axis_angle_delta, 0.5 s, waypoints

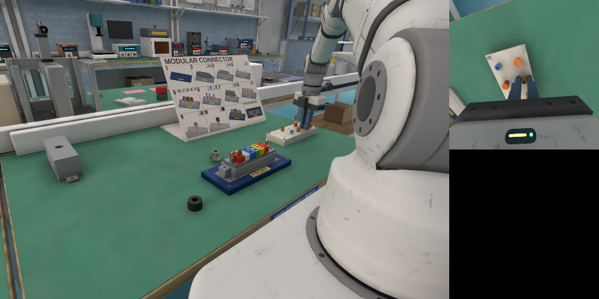R 494 -557 39, -1 0 -100, -99 17 1, 12. Base. Camera 26 275 346, 67 -61 -42, -66 -75 4

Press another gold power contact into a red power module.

position: 0.0 0.0 1.2; rotation: -0.44 -0.70 0.57 0.8; gripper: 0.0
base: 0.0 0.0 0.0
